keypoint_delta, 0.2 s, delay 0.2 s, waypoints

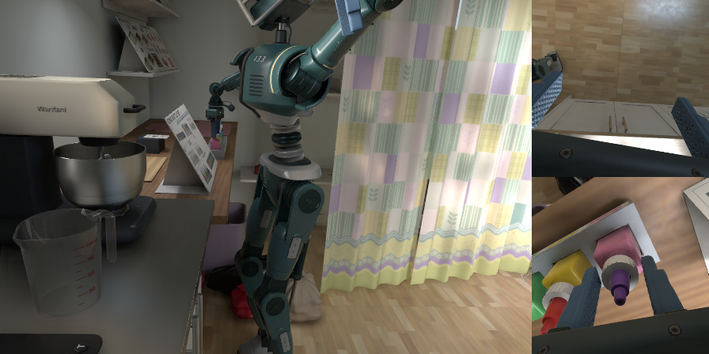R -223 355 1802, 0 100 -1, -21 -1 -98, 42. L 148 -62 728, 32 95 -3, -8 0 -100, 110. Base. Camera 1321, 1 30 96, 100 -5 0

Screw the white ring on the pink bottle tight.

R500499501491501480508501518 L500500500500500500500500500 B500500500
